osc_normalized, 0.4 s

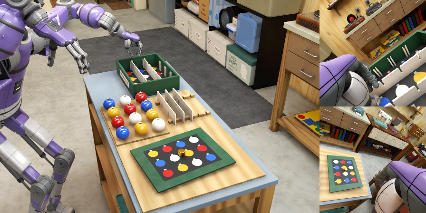R 489 -271 408, 0 0 -100, 100 0 0, 96, tips 15 -12 123, 21 106 124, 4 106 125, -13 107 122. L 407 464 125, 8 6 -100, -82 -57 -10, 15, tips 15 -32 125, 24 -62 126, 6 -62 126, -10 -40 66. Base. Camera 1016 -1058 825, -26 81 -53, 96 29 -2

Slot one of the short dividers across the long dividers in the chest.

[0.000, 0.000, 0.000, 0.000, 0.000, 0.000, -1.00, 0.000, 0.000, 0.000, 0.000, 0.000, 0.000, 0.000, 0.000, 0.000, 0.000, 0.000, 0.000, 0.368, -0.459, -0.003, 0.028, -0.038, 0.008, 0.68, 0.000, 0.000, 0.000, 0.000, 0.000, 0.000, 0.000, 0.000, 0.000, 0.000, 0.000, 0.000, 0.000, 0.000, 0.000]
